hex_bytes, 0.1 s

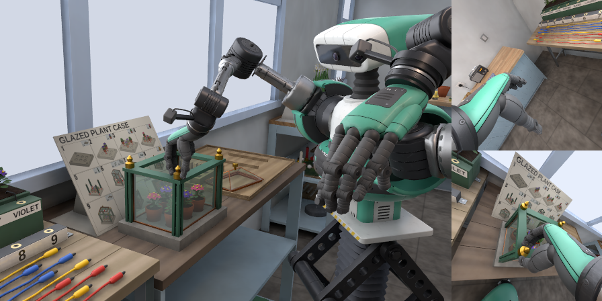R -105 338 1010, 0 100 1, -65 0 76, 22, tips 15 28 124, 23 66 125, 6 64 125, -10 42 56, -22 42 51. L 175 178 492, 0 100 0, 82 0 58, 96, tips 15 12 123, 21 -106 124, 4 -106 125, -13 -107 122, -28 -104 102. Base. Camera 550, 1 26 96, 100 -5 0

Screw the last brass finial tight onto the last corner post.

8038017F47F77FD57BAE38007D58007FE8238018018308028038048277FB7F380D800800800800800800000800800800800800800800800800800800800800800800800800800
